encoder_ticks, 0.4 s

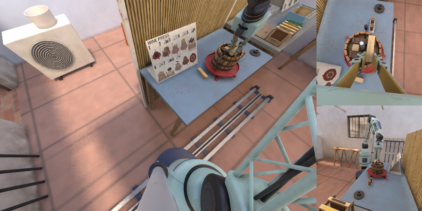R joints -15 32 105 -31 28 64, 864 133 970, 36 -15 -92, -39 -92 0, 27. Torso joints 37. Base. Head 31 64. Camera 33 242 1445, 38 23 -90, 51 -86 0
1882,2409,3246,1693,2362,2772,27,37,0,0,2048,2399,2774

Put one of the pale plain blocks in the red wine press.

1882,2412,3247,1689,2358,2776,16,37,0,0,2048,2399,2773
